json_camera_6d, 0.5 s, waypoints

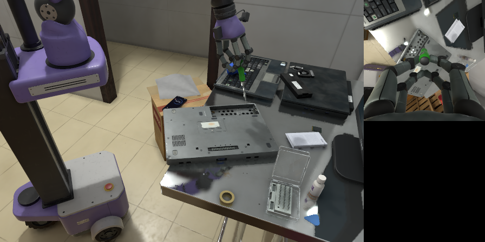R 165 -171 820, 28 82 49, 63 23 -74, 13, tips 18 -13 145, 18 15 145, -18 4 145, -18 -5 145. Camera 1311, -1 -77 -64
{"arm": {"position": [0.165, -0.171, 0.820], "rotation": [0.728, -0.518, 0.450, 0.626, 0.234, -0.744], "gripper": 0.013, "thumb": [0.018, -0.013, 0.145], "index": [0.018, 0.015, 0.145], "middle": [-0.018, 0.004, 0.145], "ring": [-0.018, -0.005, 0.145]}}

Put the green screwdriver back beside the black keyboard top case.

{"arm": {"position": [0.213, -0.191, 0.857], "rotation": [-0.005, -0.402, 0.916, 0.946, -0.300, -0.126], "gripper": 0.000, "thumb": [0.018, 0.012, 0.131], "index": [0.018, -0.023, 0.122], "middle": [-0.018, -0.030, 0.120], "ring": [-0.018, 0.029, 0.121]}}
